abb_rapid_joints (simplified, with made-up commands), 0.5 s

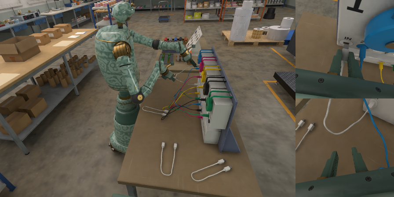R joints 13 28 -29 133 56 -100 45, 412 -123 989, 54 35 -77, 53 -85 -1, 32. L joints 71 -1 -67 72 55 -91 76, 615 -67 1070, 64 -16 -75, -26 -97 -2, 15. Torso joints 409. Base. Camera 134 -1315 1674, 5 81 -58, 99 -9 -5
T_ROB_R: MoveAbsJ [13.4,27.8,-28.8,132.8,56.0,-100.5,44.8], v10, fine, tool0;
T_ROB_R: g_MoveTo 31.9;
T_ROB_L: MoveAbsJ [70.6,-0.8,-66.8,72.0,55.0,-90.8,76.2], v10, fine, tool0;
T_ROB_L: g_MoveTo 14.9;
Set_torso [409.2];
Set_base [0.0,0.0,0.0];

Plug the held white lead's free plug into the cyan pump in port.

T_ROB_R: MoveAbsJ [13.4,27.9,-28.7,132.7,56.0,-100.4,44.7], v10, fine, tool0;
T_ROB_L: MoveAbsJ [71.8,-2.5,-66.6,67.0,54.7,-88.0,73.3], v40, fine, tool0;
T_ROB_L: g_MoveTo 0.1;
Set_base [0.2,0.0,0.0];
